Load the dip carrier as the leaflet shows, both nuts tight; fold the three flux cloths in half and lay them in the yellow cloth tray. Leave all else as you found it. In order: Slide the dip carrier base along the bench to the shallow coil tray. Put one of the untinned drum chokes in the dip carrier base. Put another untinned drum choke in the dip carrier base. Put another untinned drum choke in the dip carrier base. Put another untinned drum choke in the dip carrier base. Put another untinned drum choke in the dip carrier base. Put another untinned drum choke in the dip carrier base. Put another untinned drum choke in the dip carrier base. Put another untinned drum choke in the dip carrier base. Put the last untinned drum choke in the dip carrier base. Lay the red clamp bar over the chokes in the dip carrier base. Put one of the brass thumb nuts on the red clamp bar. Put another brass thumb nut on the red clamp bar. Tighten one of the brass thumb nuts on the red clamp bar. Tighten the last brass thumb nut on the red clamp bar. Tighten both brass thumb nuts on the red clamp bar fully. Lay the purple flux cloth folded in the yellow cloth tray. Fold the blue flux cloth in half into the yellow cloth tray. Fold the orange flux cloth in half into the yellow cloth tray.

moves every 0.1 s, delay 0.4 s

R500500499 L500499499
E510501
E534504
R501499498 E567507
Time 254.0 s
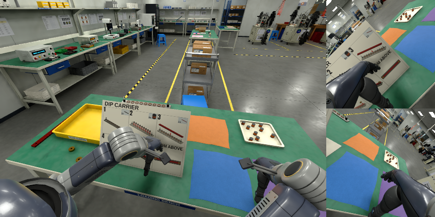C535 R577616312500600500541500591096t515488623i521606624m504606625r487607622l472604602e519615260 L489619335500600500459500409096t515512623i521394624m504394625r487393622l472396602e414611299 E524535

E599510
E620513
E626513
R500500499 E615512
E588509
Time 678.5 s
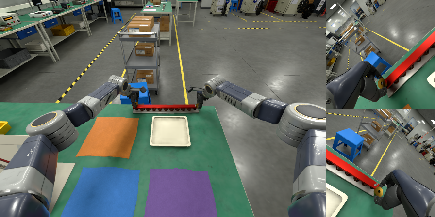C543 R550631403500600500503500600013t515527625i516566625m507545562r490543556l478542551e586565307 L458635409500600500483500401012t515472624i515435625m506455563r490457556l478458551e423576311 E500543

hold
Lt501496499i501504499m500500501r500500501l500500501
Lt500504500i500496500m500500502r500501502l500501502
Lt500505500i500495500m500500503r500501502
Li499496500m500500503r500501502l501501502
Lt501502500r500500502
R500498498 Lt502500500m500500502l501500502
Lt502499500i500502500r500500501
Lt501495500i501505500m500500502r500500501
Lt500490499i501511499
Lt500487498i502513498r500500501l500500501
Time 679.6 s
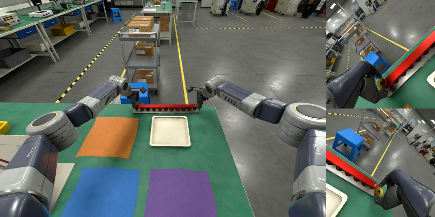C543 R550631402500600500503500600013t515527625i516566625m507545562r490543556l478542551e586565307 L458635409500600499483499401020t516477624i515430625m506455566r490458559l478460554e423576311 E500543

Lt497489498
Li502511497
Lt496489498i503511497m500500501
Lt495489498i504512497
L499500499t494488498i505512497
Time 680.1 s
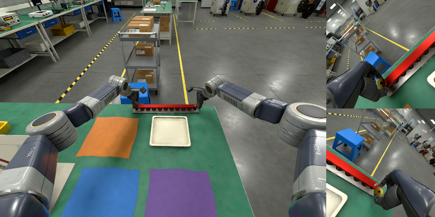C543 R550631402500600500503500600013t515527625i516566625m507545562r490543556l478542551e586565307 L458635409500600500483500401013t517473624i515434625m507455568r490458560l479459555e423576311 E500543

Lt495486498i505513497
Lt496485498i504513497r500500501
Lt498484498i503513497
Lt500485498i501512497
Lt496496499i504502499
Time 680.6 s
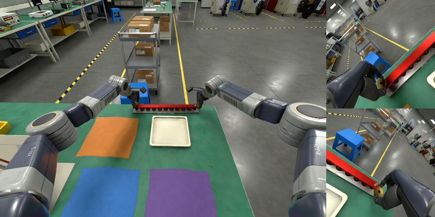C543 R550631402500600500503500600013t515527625i516566625m507545562r490543556l478542551e586565307 L458635409500600500483499401012t511472625i520435626m507455569r490458561l478460556e423576311 E500543

Lt495499499i504498500
Lt495501499i503497500
Lt501504500i499495500
Lt509508500i492492500
Lt516508500i485492500
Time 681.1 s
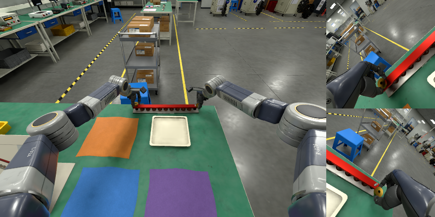C543 R550631403500600500503500600013t515527625i516566625m507545562r490543556l478542551e586565307 L458635409500600499483499401005t502468625i529441625m507455569r490458562l478459556e423576311 E500543

Lt516506500i485495500
Lt510500499i491501499
Lt505493499i498508499
Lt501488498i501513498
Lt498488498i502512498
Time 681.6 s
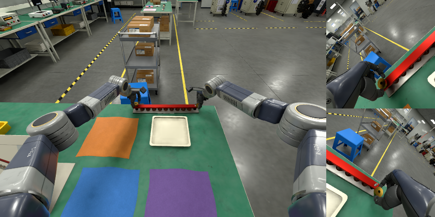C543 R550631402500600500503500600013t515527625i516566625m507545562r490543556l478542551e586565307 L458635409500600500483499401016t507474625i524432625m507455569r490458562l478459556e423576311 E500543

hold
L500499498t497489498
Lt496488498i504511497
Lt495488498i505511497
Lt495486498i506512497
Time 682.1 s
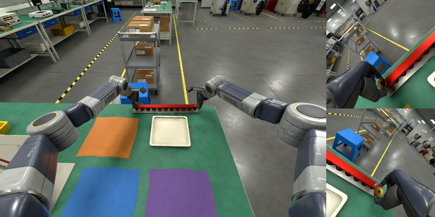C543 R550631402500600500503500600013t515527625i516566625m507545563r490543556l478542551e586565307 L458635409500600500483500401013t516473624i515435625m507455569r490458562l478459556e423576311 E500543

Lt496485498i505513497
Lt497485498i503513497
Lt499485498i500513497
Lt496496500i503503500
Lt496499500i504500500
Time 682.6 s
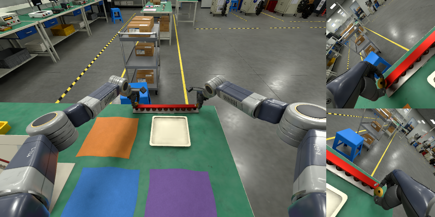C543 R550631402500600500503500600013t515527625i516566625m507545562r490543556l478542551e586565307 L458635409500600500483499401011t509472625i522436625m507455569r490458562l478459556e423576311 E500543

Lt496501499i505498499
Lt499503499i501496499
Lt506507500i495493500
Lt514508500i487492500
Lt517507500i484494500
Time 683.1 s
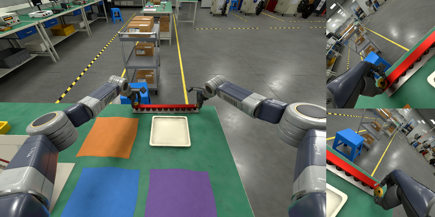C543 R550631402500600500503500600013t515527625i516566625m507545562r490543556l478542551e586565307 L458635409500600500483500401005t500468625i530440626m507455569r490458562l478459556e423576311 E500543

Lt513502499i489499500
Lt506495499i495505500
Lt502489499i500511499
Lt500487498i501513498
Lt498489498
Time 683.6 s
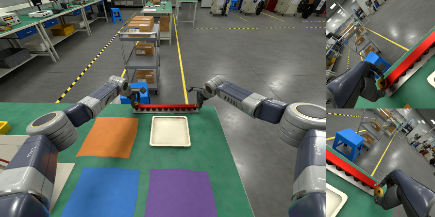C543 R550631402500600500503500600013t515527625i516566625m507545562r490543556l478542551e586565307 L458635409500600500483500401017t511475625i520431625m507455569r490458562l478459556e423576311 E500543

Lt497489498i502511497
Lt496489498i504511497
Lt495488498i505511497
Lt495487497i506512496
Lt495486497i505513496
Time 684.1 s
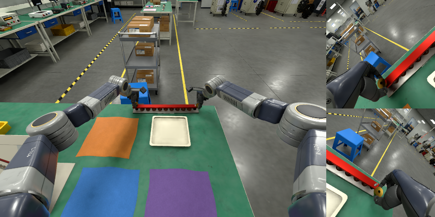C543 R550631402500600500503500600013t515527625i516566625m507545563r490543556l478542551e586565307 L458635409500600500483500401013t516473624i515434626m507455569r490458562l478459556e423576311 E500543

Lt497485498i504513497
Lt498484498i501513497
Li499513497
Rt500511497i500492498 Lt496497500i503502500
Lt495500500i505499500
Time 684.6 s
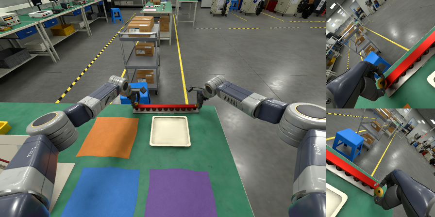C543 R550631402500600500503500600013t515527625i516566625m507545563r490543556l478542551e586565307 L458635409500600499483499401010t507471624i525437625m507455569r490458562l478459556e423576311 E500543

Lt497502500i503497500
Lt503505500i498494500
Lt511508500i490492500
Lt516508500i484493500
Lt515504499i487497499
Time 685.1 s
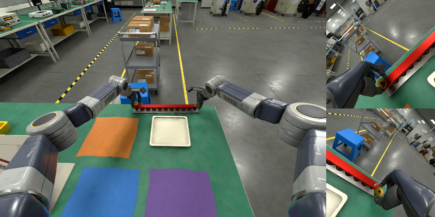C543 R550631402500600500503500600013t515528624i515566625m507545562r490543556l478542551e586565307 L458635409500600500483500401005t498468625i532439625m507455569r490458562l478459556e423576311 E500543

Lt509498499i493502499
Lt504492499i499509499
Lt501488498i501512498
Lt498489498i501511498
Lt497489498
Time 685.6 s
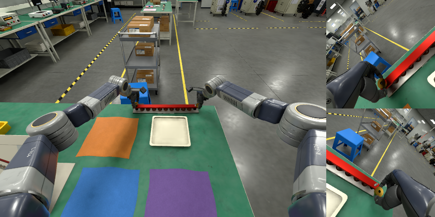C543 R550631402500600500503500600012t515528624i515567625m507545562r490543556l478542551e586565307 L458635409500600500483500401017t515476624i516431625m507455569r490458562l478459556e423576311 E500543

Lt497489497i503511497
Lt496488497i504511497
Lt495487497i505512497
Lt495486498i505512497
Lt496485498i505513497
Lt497484498i503513497
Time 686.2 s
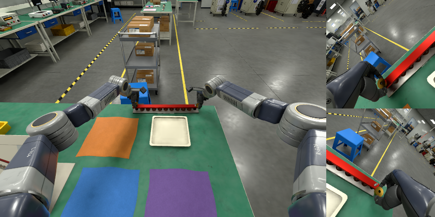C543 R550631402500600500503500600012t515528624i515567625m507545562r490543556l478542551e586565307 L458635409500600500483500401013t514473624i517434625m507455569r490458562l478459556e423576311 E500543

Li501513497
Lt496496500i503503500
Lt496499500i504500500
Lt496501500i504498500
Lt500503500i500496500
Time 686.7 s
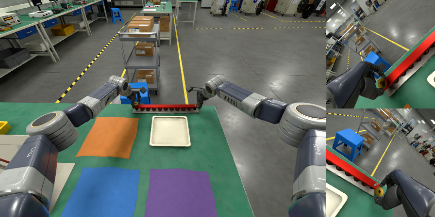C543 R550631402500600500503500600012t515528624i515567625m507545562r490543556l478542551e586565307 L458635409500600500483499401007t503469625i527439625m507455569r490458562l478459556e423576311 E500543

Lt507507500i493492500
Lt515508500i486492500
Lt517507500i485494500
Lt512501499i490500499
Lt505494499i496507499
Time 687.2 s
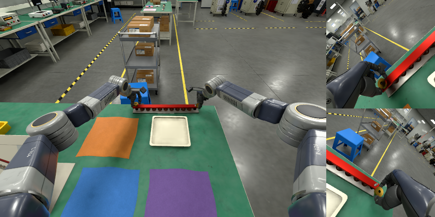C543 R550631402500600500503500600012t515528624i515567625m507545562r490543556l478542551e586565307 L458635409500600500483500401008t499469625i531437625m507455569r490458562l478459556e423576311 E500543

Lt501488498i500512498
Lt500487498i501512498
Lt498489498
Lt497489497i503511497
Lt496489497i504511497
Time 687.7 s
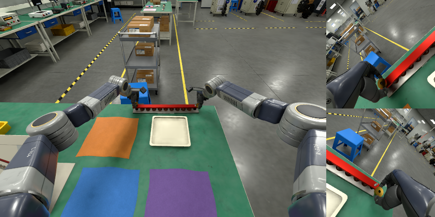C543 R550631402500600500503500600012t515528624i515567625m507545562r490543556l478542551e586565307 L458635409500600500483499401014t517474624i515433625m507455569r490458562l478459556e423576311 E500543

Lt495488497i505512497
Lt494487498i505512497
Lt495485498i505513497
Lt497484498i504513497
Lt499484498i502513497
Lt501485498i499513497
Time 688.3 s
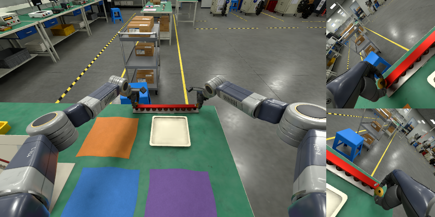C543 R550631402500600500503500600012t515528624i515567625m507545562r490543556l478542551e586565307 L458635409500600500483500401012t512473624i520435625m507455569r490458562l478459556e423576311 E500543

Lt496498500i503501500
Lt495501500i504498500
Lt497502500i502497500
Lt504506500i496494500
Lt513508500i489492500
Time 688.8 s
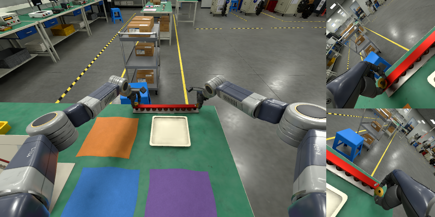C543 R550631402500600500503500600012t515528624i515567625m507545562r490543556l478542551e586565307 L458635409500600500483500401005t501467625i529440626m507455569r490458562l478459556e423576311 E500543

Lt517508499i484493499
Lt514503499i488497499
Lt507497499i494504499
Lt503490499i500510499
Lt501487498i501513498
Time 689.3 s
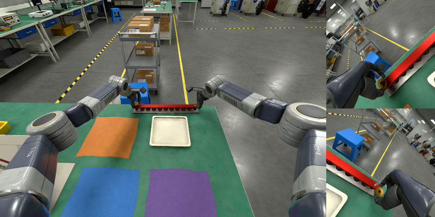C543 R550631402500600500503500600012t515528624i515567625m507545562r490543556l478542551e586565307 L458635409500600500483500401015t506474625i524432626m507455569r490458562l478459556e423576311 E500543

Lt498489498
Li502511498
Lt497489497i504511497
Lt496488497i505511497
Lt495487498i505512497
